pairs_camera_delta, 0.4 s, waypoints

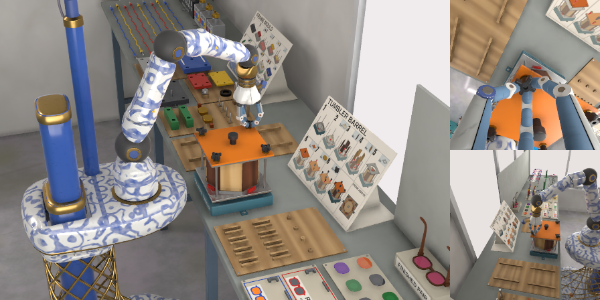R 73 -92 2281, 0 85 53, 33 50 -80, 10, tips 0 -15 145, 19 6 147, -1 5 144. Base. Camera 1349, 0 -85 -53

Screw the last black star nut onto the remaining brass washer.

position x=-1 y=-4 z=+3 rotation rx=-0.1 ry=+20.1 rz=+12.5 grip=-1 thumb thumb_x=+1 thumb_y=+19 thumb_z=-10 index index_x=-35 index_y=-11 index_z=-22 middle middle_x=+15 middle_y=-17 middle_z=-15 | base forward=+0 left=+0 turn_left=+0.0
